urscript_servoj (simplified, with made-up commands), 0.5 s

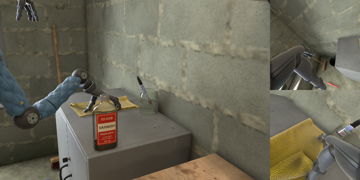R joints 14 14 15 101 -9 -83 29, 490 -471 8, 1 -2 -100, 70 -71 2, 96, tips 17 -37 106, 32 130 107, 6 131 108, -20 131 104. L joints 124 3 -84 78 -97 94 -106, 495 -57 452, 0 0 -100, -100 0 0, 96, tips 17 13 122, 29 -106 123, 6 -107 125, -18 -107 121. Torso joints 451. Camera -504 -958 448, 91 29 -29, 31 -95 2
right: servoj([0.2488, 0.2385, 0.2677, 1.7656, -0.1531, -1.4428, 0.5055])
right: rq_move(0)
right: set_thumb([0.017, -0.037, 0.106])
right: set_index([0.032, 0.130, 0.107])
right: set_middle([0.006, 0.131, 0.108])
right: set_ring([-0.020, 0.131, 0.104])
left: servoj([2.1611, 0.0520, -1.4709, 1.3534, -1.6864, 1.6434, -1.8492])
left: rq_move(0)
left: set_thumb([0.017, 0.013, 0.122])
left: set_index([0.029, -0.106, 0.123])
left: set_middle([0.006, -0.107, 0.125])
left: set_ring([-0.018, -0.107, 0.121])
set_torso([0.451])

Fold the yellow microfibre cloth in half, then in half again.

right: servoj([0.2754, 0.2161, 0.2196, 1.8690, -0.3225, -1.6654, 0.6551])
right: set_thumb([0.018, -0.037, 0.106])
right: set_index([0.032, 0.129, 0.107])
right: set_ring([-0.021, 0.131, 0.104])
